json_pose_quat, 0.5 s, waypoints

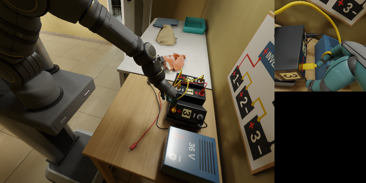R 546 157 141, 8 16 -98, 89 -46 0, 19, tips 13 17 104, 13 61 105, 5 37 63. Base. Camera 532 -217 545, -22 67 -71, 95 32 2
{"arm": {"position": [0.546, 0.157, 0.141], "rotation": [0.045, -0.851, -0.517, -0.076], "gripper": 0.019, "thumb": [0.013, 0.017, 0.104], "index": [0.013, 0.061, 0.105], "middle": [0.005, 0.037, 0.063]}, "base": [0.000, 0.000, 0.000]}

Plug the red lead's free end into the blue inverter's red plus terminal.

{"arm": {"position": [0.545, 0.170, 0.156], "rotation": [0.044, -0.851, -0.518, -0.076], "middle": [0.005, 0.036, 0.063]}}
